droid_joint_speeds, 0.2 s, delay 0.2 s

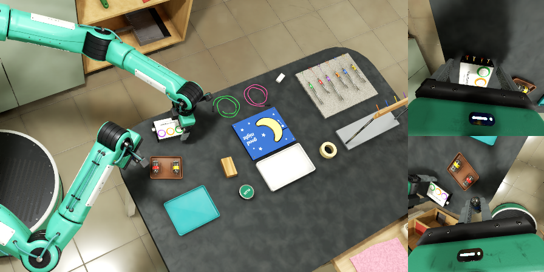R joints 68 25 -56 101 60 -103 -94, 633 -78 996, 29 13 -95, -38 -90 -23, 20. L joints 72 10 -58 49 -120 100 -125, 771 125 884, -4 -1 -100, 39 -92 0, 100. Torso joints 601. Camera 666 -634 2340, 12 44 -89, 98 7 17

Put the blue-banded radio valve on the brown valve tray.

[-0.05, -0.13, 0.10, -0.38, 0.08, 0.01, 0.33, 1.00, 0.12, 0.18, 0.05, 0.28, 0.13, 0.24, 0.08, 0.09, 0.000]
